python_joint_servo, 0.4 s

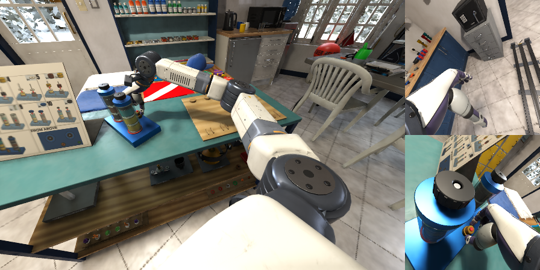R joints 85 44 -70 81 83 -69 6, 668 -208 65, -4 6 -100, 87 50 0, 14, tips 14 27 124, 16 67 126, 7 45 69, -10 41 62, -22 40 56. L joints 84 134 -59 104 67 -99 60, 100 731 167, 0 0 -100, 12 -99 0, 96, tips 15 12 123, 21 -106 124, 4 -106 125, -13 -107 122, -28 -104 102. Torso joints 490. Base. Head -45 44. Camera 108 -58 405, 51 -51 -69, -71 -71 0
right.servo_j([1.480, 0.762, -1.218, 1.405, 1.454, -1.198, 0.113])
right.gripper.move(0.014)
right.move_thumb(0.014, 0.027, 0.124)
right.move_index(0.016, 0.067, 0.126)
right.move_middle(0.007, 0.045, 0.069)
right.move_ring(-0.010, 0.041, 0.062)
right.move_little(-0.022, 0.040, 0.056)
left.servo_j([1.457, 2.342, -1.025, 1.819, 1.162, -1.726, 1.054])
left.gripper.move(0.096)
left.move_thumb(0.015, 0.012, 0.123)
left.move_index(0.021, -0.106, 0.124)
left.move_middle(0.004, -0.106, 0.125)
left.move_ring(-0.013, -0.107, 0.122)
left.move_little(-0.028, -0.104, 0.102)
torso.move(0.490)
base.move(0.000, 0.000, 0.000)
head.move(-0.783, 0.768)

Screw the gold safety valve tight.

right.gripper.move(0.000)
right.move_thumb(0.002, 0.038, 0.124)
right.move_index(0.028, 0.056, 0.124)
right.move_middle(0.007, 0.045, 0.068)
right.move_little(-0.021, 0.040, 0.056)
head.move(-0.780, 0.768)
